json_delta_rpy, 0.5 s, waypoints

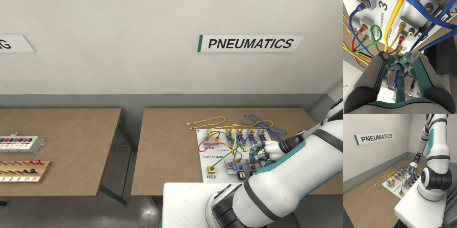R 333 -255 195, 7 52 -85, -90 40 17, 6, tips 0 -9 144, 8 -2 140, 6 8 144, -6 13 144, -12 -5 143. Base. Camera 18 185 933, 64 0 -77, 0 -100 0

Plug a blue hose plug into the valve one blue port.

{"arm": {"position": {"x": -8.5, "y": 12.7, "z": -77.8}, "rotation": {"roll": -0.1, "pitch": 0.2, "yaw": 0.0}, "grip": 0.25, "thumb": {"thumb_x": 0.0, "thumb_y": 30.6, "thumb_z": -27.0}, "index": {"index_x": -31.5, "index_y": 10.6, "index_z": -34.0}, "middle": {"middle_x": -25.1, "middle_y": -34.0, "middle_z": -45.5}, "ring": {"ring_x": 22.1, "ring_y": -35.0, "ring_z": -41.5}, "little": {"little_x": 37.5, "little_y": 14.5, "little_z": -40.0}}, "base": {"forward": 0.0, "left": -0.1, "turn_left": 0.0}}
